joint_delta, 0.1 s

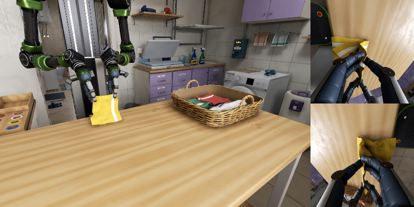R joints -34 -27 126 -32 -45 -132, 397 -61 1000, 35 19 -92, -94 1 -35, 0, tips 0 -5 147, 12 6 148, -12 7 147. L joints -40 -24 124 -38 -50 -127, 397 41 1000, 35 -16 -92, 94 1 35, 0, tips 0 7 146, 12 -3 148, -12 -4 147. Torso joints 773. Base. Camera 1187 -195 1263, -79 49 -36, 53 85 0

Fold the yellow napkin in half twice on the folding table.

R573586482654406346500t500519490i500485493m500486493 L582581481652429351500t500482491i500515493m500514493 B500500500
